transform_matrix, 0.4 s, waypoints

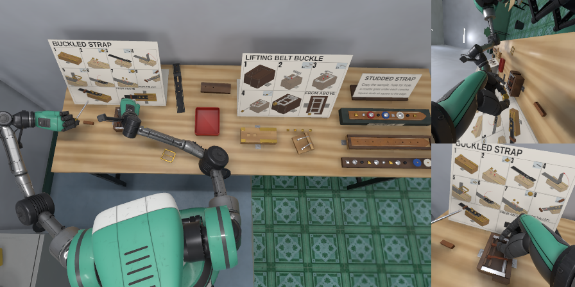R 632 126 86, 18 47 -86, 97 -24 8, 0, tips 15 36 124, 16 55 125, 6 43 72, -10 41 63, -21 40 58. L 601 301 132, 45 -43 -78, 51 84 -17, 3, tips 15 -34 124, 16 -60 124, 6 -45 62, -10 -43 56, -22 -42 51. Base. Camera 121 -187 1149, 28 -5 -96, -16 -99 1
right matrix: 0.170 0.968 0.183 0.632 0.851 -0.238 0.468 0.126 0.497 0.076 -0.864 0.086; gripper: 0.000; thumb: 0.015 0.036 0.124; index: 0.016 0.055 0.125; middle: 0.006 0.043 0.072; ring: -0.010 0.041 0.063; little: -0.021 0.040 0.058
left matrix: -0.734 0.510 0.448 0.601 0.322 0.842 -0.433 0.301 -0.598 -0.173 -0.782 0.132; gripper: 0.003; thumb: 0.015 -0.034 0.124; index: 0.016 -0.060 0.124; middle: 0.006 -0.045 0.062; ring: -0.010 -0.043 0.056; little: -0.022 -0.042 0.051
base: 0.000 0.000 0.000

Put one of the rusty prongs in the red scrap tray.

right matrix: 0.169 0.969 0.182 0.625 0.851 -0.236 0.468 0.127 0.497 0.075 -0.865 0.088; gripper: 0.005; thumb: 0.016 0.033 0.124; index: 0.016 0.061 0.125; middle: 0.006 0.044 0.074; ring: -0.010 0.042 0.065; little: -0.021 0.040 0.060
left matrix: -0.734 0.511 0.448 0.601 0.321 0.842 -0.433 0.301 -0.599 -0.173 -0.782 0.132; gripper: 0.000; thumb: 0.017 -0.048 0.119; index: 0.018 -0.047 0.119; middle: 0.006 -0.045 0.063; ring: -0.010 -0.043 0.055; little: -0.021 -0.042 0.051
